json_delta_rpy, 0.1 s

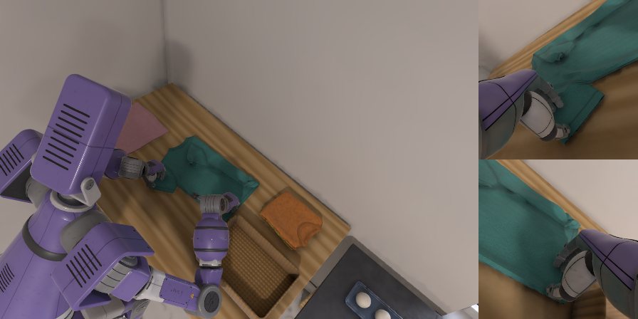R 531 -157 804, 0 0 -100, 99 10 0, 32, tips 15 24 124, 21 70 125, 4 70 126, -12 71 122. L 416 129 803, 0 1 -100, -96 -26 0, 32, tips 15 -24 124, 21 -71 125, 4 -71 125, -13 -71 121. Base. Camera 43 -526 1888, 52 37 -77, 70 -70 13

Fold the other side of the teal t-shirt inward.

{"right": {"position": {"x": -0.4, "y": 0.0, "z": -2.0}}, "left": {"position": {"x": 0.5, "y": 0.4, "z": -1.8}}}
